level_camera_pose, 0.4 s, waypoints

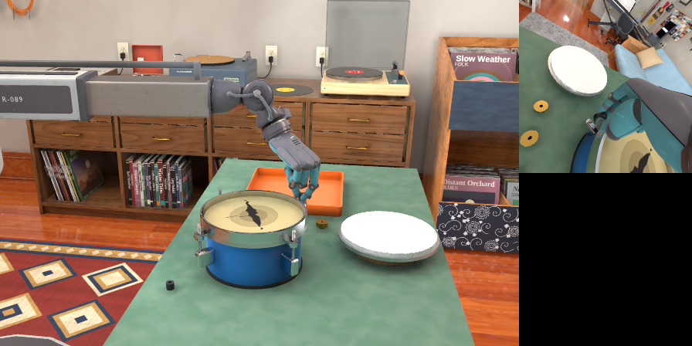R 93 462 1114, -1 100 1, 80 1 -60, 8, tips 16 36 122, 23 60 122, 6 58 123, -8 29 69, -17 30 60. Base. Camera 592, 0 35 94, 100 0 0
R523615529499600501580501440008t500500500i500500500m500500500r500500500l500500500 B500500500

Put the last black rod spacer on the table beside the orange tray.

R523609529499600501580501440000t500508498i500497499m500494498r500500496l500501497
